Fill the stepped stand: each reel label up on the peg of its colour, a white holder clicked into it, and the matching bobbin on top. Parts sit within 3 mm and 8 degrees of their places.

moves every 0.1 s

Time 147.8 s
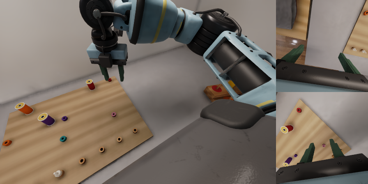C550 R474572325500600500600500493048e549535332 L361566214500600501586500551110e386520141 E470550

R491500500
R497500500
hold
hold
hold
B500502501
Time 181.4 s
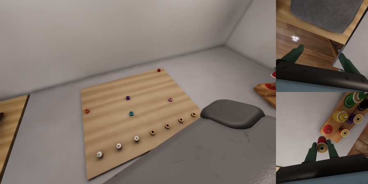C550 R656576341497600500579502439031e642536267 L361565214500600501586500551110e386520141 E470550

R530511495
R515512497
R505508499
R501504500
R500501500
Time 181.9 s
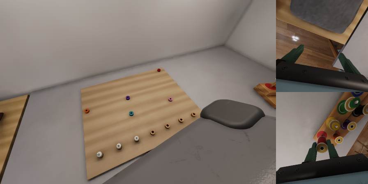C550 R662580340498600500579502439031e642536266 L361565214500600501586500551110e386520141 E470550

hold
hold
R500504500
R500508501
R500510501
R500511500
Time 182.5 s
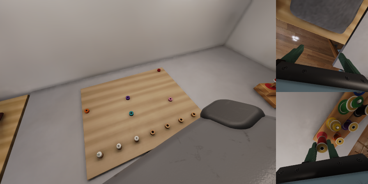C550 R662583340498600500579502439031e642536266 L361565214500600501586500551110e386520141 E470550

R500516499
R500520500
R500516500
R500510500
hold
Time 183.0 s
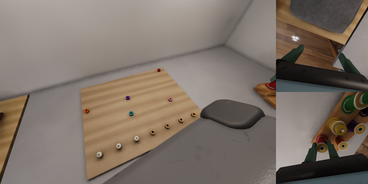C550 R662591340498600500579502438031e642537266 L361565214500600501586500551110e386520141 E470550

hold
hold
R500500501500500500517
hold
hold
hold
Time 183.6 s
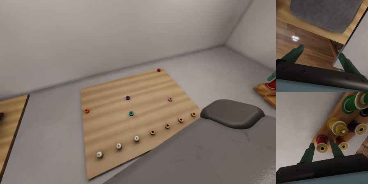C550 R662591340498600500579502438048e642537266 L361565214500600501586500551110e386520141 E470550

R500494500e500503500
R500483500
R497472501
R492464502500499500500
R480468505500497500500
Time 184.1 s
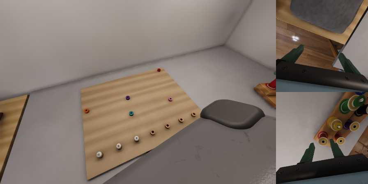C550 R661580341498600501579502439048e642536267 L361565214500600501586500551110e386520141 E470550

R466481508500495499500e499500503
R454494509500494500500e500503503
R448502507500494500500e500503502
R446505504500494500482e500503501
R445506502500494500500
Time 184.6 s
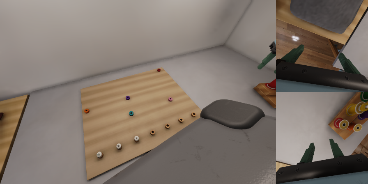C550 R637576344499600500585501448045e641536268 L361565214500600501586500551110e386520141 E470550

R445505501500494501500
R445506500500494501500
R445505498500494501500
R445504497500494500500e496505516
R446504496500494500500e495505518
